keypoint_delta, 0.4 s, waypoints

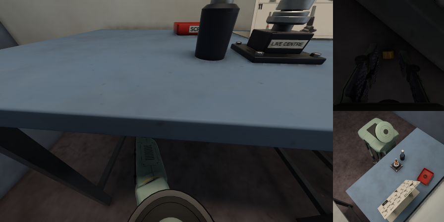R -34 818 688, -18 94 28, 84 0 54, 34. Base. Camera 864, 0 66 75, 100 0 0

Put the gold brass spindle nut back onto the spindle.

R498520506498500498497500500 B500500500
